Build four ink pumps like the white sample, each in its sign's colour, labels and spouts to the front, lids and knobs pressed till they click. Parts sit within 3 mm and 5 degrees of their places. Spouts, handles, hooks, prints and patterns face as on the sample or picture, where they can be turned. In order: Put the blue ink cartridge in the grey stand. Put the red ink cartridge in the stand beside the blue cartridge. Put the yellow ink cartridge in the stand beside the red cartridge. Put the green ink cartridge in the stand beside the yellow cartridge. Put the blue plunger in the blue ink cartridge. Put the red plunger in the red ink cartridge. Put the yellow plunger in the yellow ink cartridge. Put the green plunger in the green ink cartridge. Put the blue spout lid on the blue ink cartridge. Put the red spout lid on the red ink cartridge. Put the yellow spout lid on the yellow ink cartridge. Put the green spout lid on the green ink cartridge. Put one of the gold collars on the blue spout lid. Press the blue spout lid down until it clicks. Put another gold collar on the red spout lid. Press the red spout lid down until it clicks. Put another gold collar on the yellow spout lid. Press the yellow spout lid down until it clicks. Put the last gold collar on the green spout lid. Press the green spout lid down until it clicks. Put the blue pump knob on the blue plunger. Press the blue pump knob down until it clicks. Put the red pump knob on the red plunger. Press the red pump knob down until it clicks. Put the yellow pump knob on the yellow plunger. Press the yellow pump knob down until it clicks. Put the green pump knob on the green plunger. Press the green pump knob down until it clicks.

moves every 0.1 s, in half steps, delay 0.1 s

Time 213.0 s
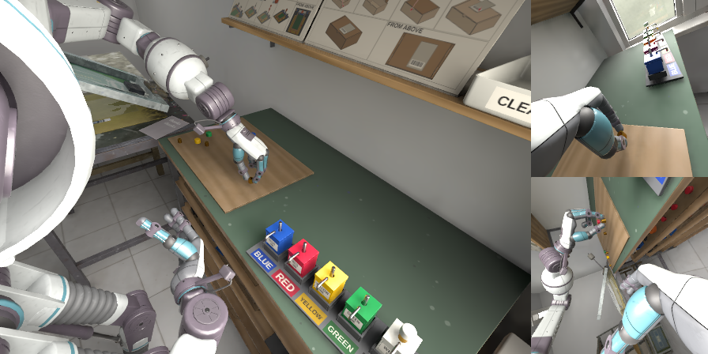C539 R445621362430451552510565576119t521486652i530630654m506630655e460604204 L495633421501600500407501536000t521458653i524428655m509446584e383541496

L540430391500524500500e602478495
L541432383500526500500e612476491
L541434383498526499500t502491498m500499498e618476483
L539440382498526499500e620478477
L541444383498526499500e622478469
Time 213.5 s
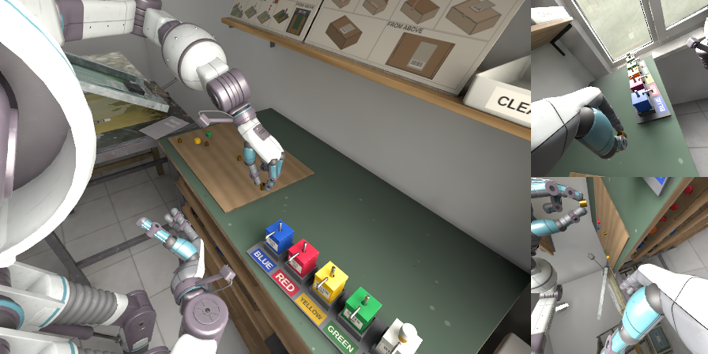C539 R445621362430451552510565576119t521486652i530630654m506630654e460604204 L505617393501600499416502554001t521458653i524428655m509445580e408536494

L539456386498522499500e618484463
L537468398499518497500e606490460
L526492418498514499500
L520510441498510499500
L513522464498506499500
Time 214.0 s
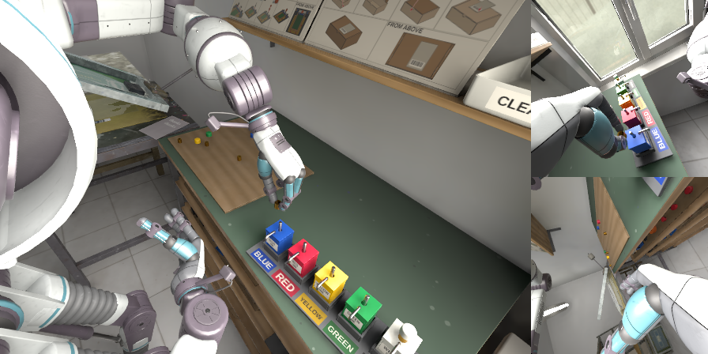C539 R445621362430451552510564576119t521486652i530630654m506630655e460604204 L514609367502600499427502568001t521458653i524428655m509445579e438533484

L505526483
L502518496501502498500
hold
hold
hold
L500504500
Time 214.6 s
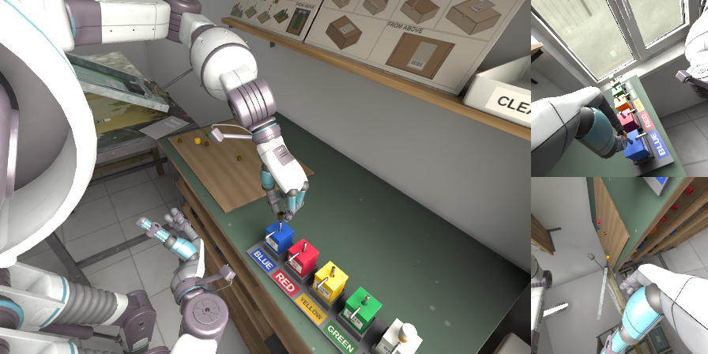C539 R445621362430451552510565576119t521486652i530630654m506630655e460604204 L515613365502600499428502569001t521458653i524428655m509445579e440537482

L500508500
L500512500498500499500
L501512498
L502512501
L500512500
